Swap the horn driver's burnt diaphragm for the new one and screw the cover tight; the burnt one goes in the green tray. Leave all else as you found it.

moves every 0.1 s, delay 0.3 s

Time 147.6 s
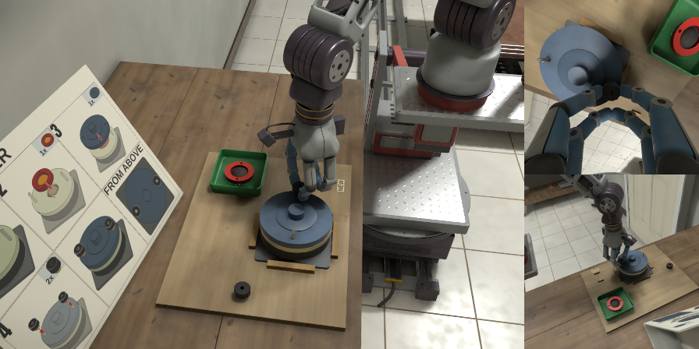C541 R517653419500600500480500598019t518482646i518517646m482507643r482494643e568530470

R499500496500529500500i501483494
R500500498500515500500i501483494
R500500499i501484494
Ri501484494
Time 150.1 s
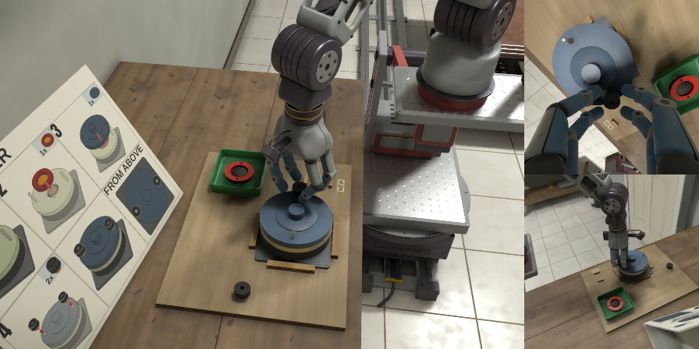C541 R513653419500600500419500558027t518479647i518522647m482521647r482480647e566532469

R500500500500439500500
R500500500500439500500
R500500500500439499500
R500500500500439499500
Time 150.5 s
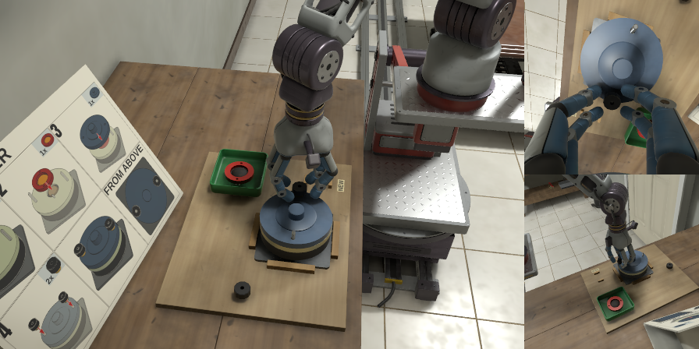C541 R513653419500600500403500475027t518478647i518522647m482521647r482479647e566532470

R500500499500438500500
R500500500499438500500
R500500500499439500500
R500500500500439500500
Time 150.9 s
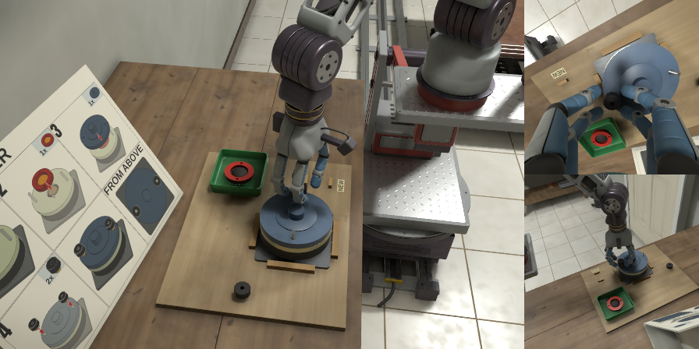C541 R513653419500600500456500410027t518478647i518522647m482521647r482479647e566532469

R500500500500439500500
R500500500500439500500
R500500500500439500500
R500500500500438500500
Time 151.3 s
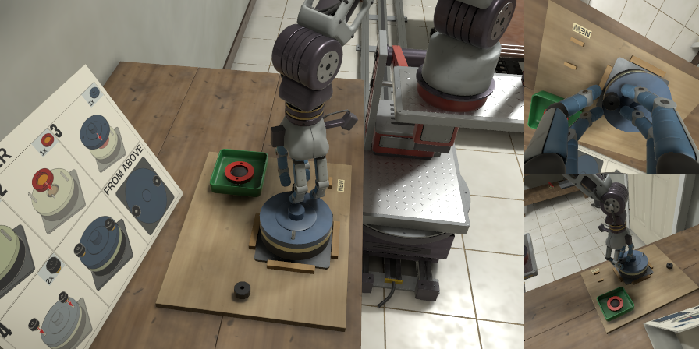C541 R513653419500600500540500409027t518478647i518522647m482521647r482479647e566532469

R500500500500438500500
R500500500499439500500
R500500500499442500500
R500500500500455500500
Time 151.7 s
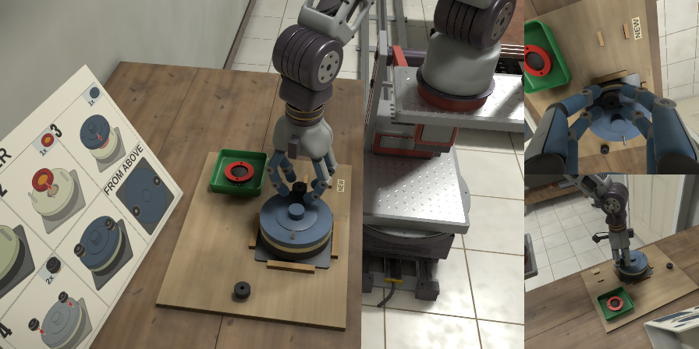C541 R513653419500600500596500472027t518478647i518522647m482521647r482479647e566532469

R500500500500470500500
R500500500500485500500
hold
hold
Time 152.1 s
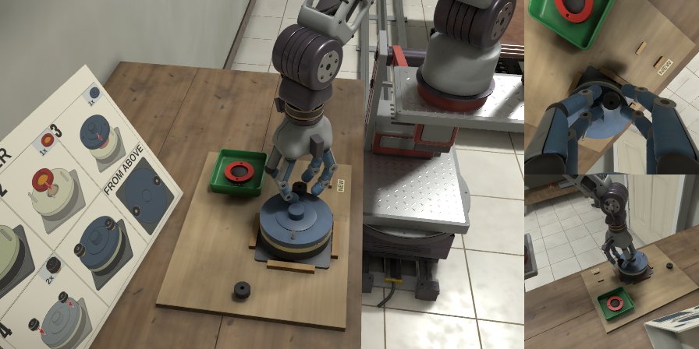C541 R513653419500600500588500548027t518478647i518522647m482521647r482479647e566532469

Rt500502500i500498500m500498500r500502500
Rt500506500i500494500m500495500r500505500
R499500500
Rt500506500i500494500m500495500r500505500
Rt500506500i500494500m500495500r500505500
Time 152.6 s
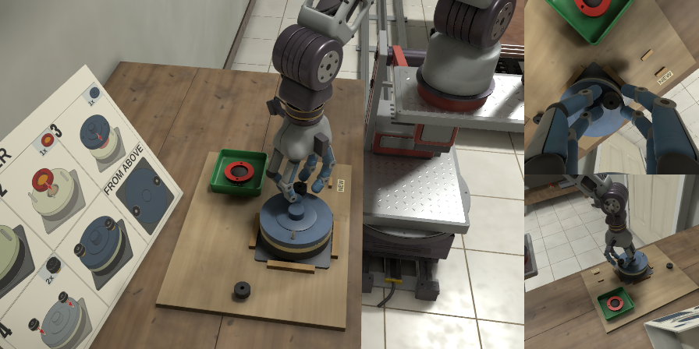C541 R513653419500600500581500559027t518479647i518521647m482520647r482479647e566532469

Rt500505500i500494500m500495500r500505500
Rt500506500i500494500m500495500r500505500
Rt500506500i500494500m500495500r500505500
Rt500506500i500494500m500495500r500505500
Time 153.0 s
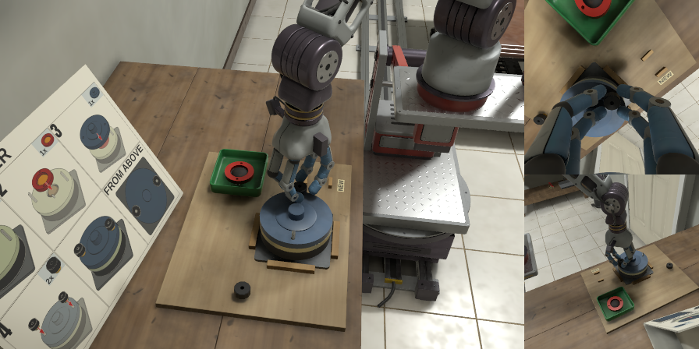C541 R513653419500600500581500559012t518486647i518515647m482515647r482485647e566532469

R500500500500502500500i500495500m500495500r500505500
R500500500500508500500t500501499i500498499
R500500500500517500500t500519489i500472484m500474485r500526485
R500500501500534500500t500533478i500456465m500458467r500542467
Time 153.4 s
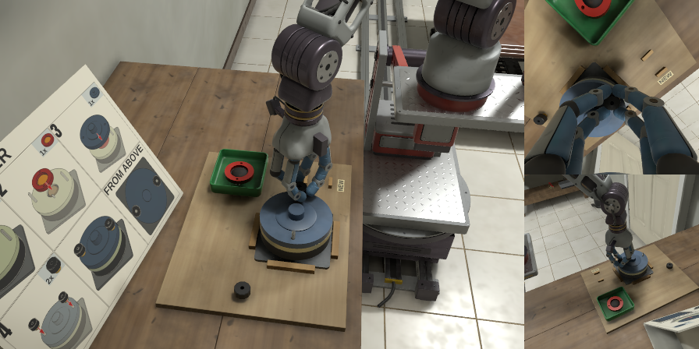C541 R513653419500600500581500559000t518493647i518508647m482509647r482491647e566532469

R500500501501551500500t500534475i500455461m500456462r500543463
R500499500501560500500
R500499500500562500500t500537471i500452455m500453456r500545458
R500499500500562500500t500539467i500449447m500450449r500548451
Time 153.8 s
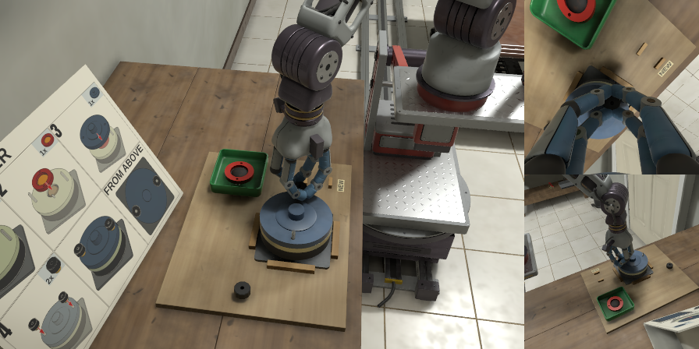C541 R513653419500600500593500536000t519495646i518505646m482506646r482496645e566532469

R500499500500562500500t499541463i500447441m500448443r500549445
R500499500500561500500r500549445
R500499500500561500500
R500499500501562500500
